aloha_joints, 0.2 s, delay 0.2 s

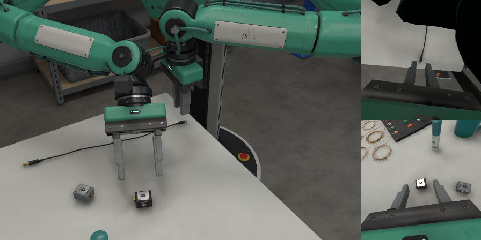R joints 77 22 -88 99 -146 65 -113, 689 32 57, 70 27 -67, 36 -93 0, 56. L joints 84 28 -88 116 86 -93 37, 466 59 53, -3 3 -100, -77 -64 1, 20. Torso joints 583. Camera 1177 214 583, -77 -17 -62, -22 97 1
[1.461, 0.495, -1.532, 2.021, 1.501, -1.628, 0.651, 0.19, 1.348, 0.382, -1.542, 1.733, -2.545, 1.126, -1.970, 0.51, 0.583]

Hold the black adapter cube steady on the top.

[1.428, 0.475, -1.559, 2.012, 1.456, -1.605, 0.611, 0.19, 1.320, 0.373, -1.557, 1.710, -2.604, 1.082, -1.962, 0.51, 0.583]
